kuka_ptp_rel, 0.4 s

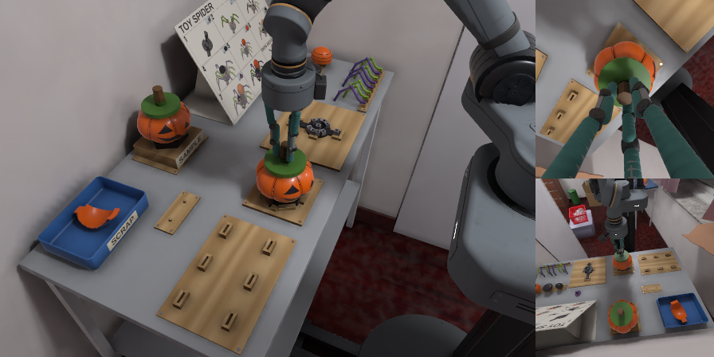R joints 54 -66 34 108 -11 44 -170, 504 -50 143, 0 0 -100, -17 -99 0, 25. Torso joints 805. Base. Camera 257 576 757, 29 -63 -72, -91 -42 0

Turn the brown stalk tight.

PTP_REL {A1 0.87, A2 -1.00, A3 0.13, A4 -0.73, A5 -0.11, A6 0.70, A7 16.99}
GRIP(0.0)
SET_torso({t1 -1.4})
